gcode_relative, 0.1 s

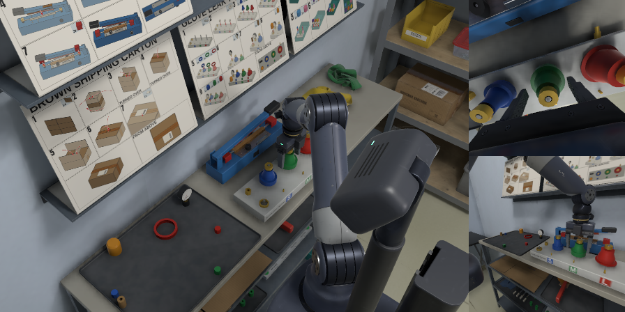R 449 -361 922, 0 0 -100, -5 -100 0, 81. Base. Camera -157 665 2114, 45 -54 -71, -77 -64 0

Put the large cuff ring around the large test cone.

G91 G1 X-17.3 Y8.9 Z5.9 A0.0 B0.0 C0.3 S81.4
